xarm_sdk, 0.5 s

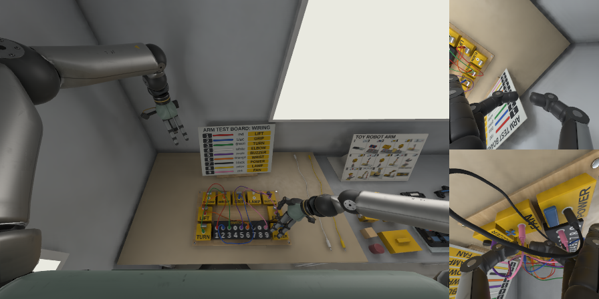R 381 -251 69, 19 50 -84, -93 38 1, 13, tips 0 -16 129, 23 103 129, 0 15 130, -23 103 129. L 659 238 340, 0 -1 -100, 82 57 0, 16, tips 0 18 129, 23 -103 129, 0 -16 131, -23 -103 129. Base. Head 0 49. Camera 134 -1 802, 66 0 -75, 0 -100 0
right.set_servo_cartesian([380.5, -250.9, 69.5, 179.2, 32.3, -112.7])
right.set_gripper_position(89)
right.move_thumb(0.0, -15.8, 129.0)
right.move_index(23.0, 102.6, 129.2)
right.move_middle(0.0, 15.1, 130.1)
right.move_ring(-23.0, 102.6, 128.6)
left.set_servo_cartesian([658.8, 238.1, 340.0, -179.9, 0.4, 124.8])
left.set_gripper_position(111)
left.move_thumb(0.0, 17.8, 128.8)
left.move_index(23.0, -102.8, 129.1)
left.move_middle(0.0, -16.3, 130.9)
left.move_ring(-23.0, -102.9, 129.0)
base.move(0.0, 0.0, 0.0)
head.move(0.1, 48.8)

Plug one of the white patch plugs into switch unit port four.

right.set_servo_cartesian([401.2, -280.7, 112.5, 174.6, 30.7, -114.0])
right.set_gripper_position(104)
right.move_thumb(0.0, -17.9, 129.1)
right.move_index(23.0, 102.5, 129.4)
right.move_middle(0.0, 15.6, 130.2)
right.move_ring(-23.0, 102.4, 128.7)
left.set_servo_cartesian([658.1, 238.3, 340.4, -179.9, 0.5, 124.8])
left.set_gripper_position(110)
left.move_thumb(0.0, 18.4, 128.7)
left.move_index(23.0, -102.6, 129.3)
left.move_ring(-23.0, -102.8, 129.1)
head.move(0.2, 48.8)
